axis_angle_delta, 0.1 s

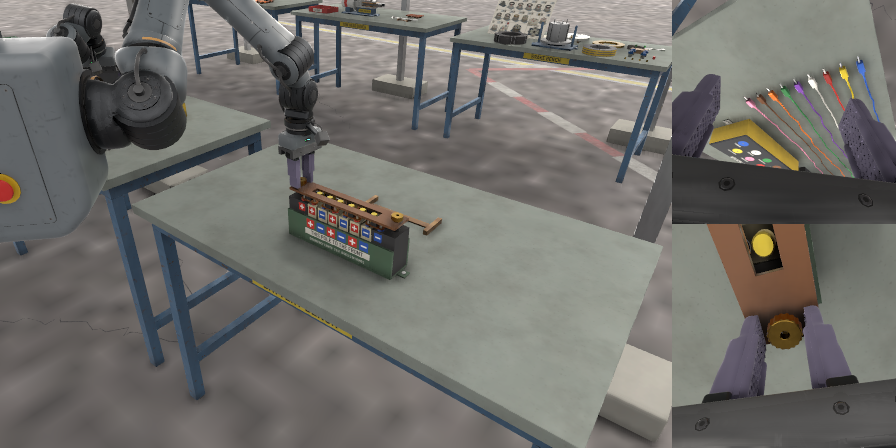R 285 -512 144, 0 0 -100, -62 79 0, 32. L 674 -11 268, 36 2 -93, -6 100 0, 94. Base. Camera -768 -415 660, 84 -15 -52, -17 -99 1

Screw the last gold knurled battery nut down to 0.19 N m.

right position: 0.0 0.0 0.0; rotation: 0.00 0.00 1.00 25.7
base: 0.0 0.0 0.0
